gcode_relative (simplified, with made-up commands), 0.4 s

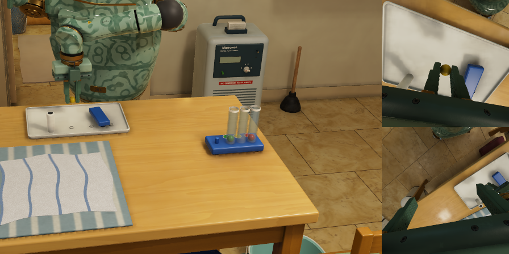R 380 -159 304, 0 0 -100, 0 100 0, 110. L 502 12 68, 1 -1 -100, -50 87 -1, 19. Base. Camera 2200 564 938, -88 -9 -47, -14 99 7

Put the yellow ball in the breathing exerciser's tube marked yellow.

T2 G91 G1 X8.6 Y87.8 Z23.9 A0.0 B0.0 C0.0 S16.2
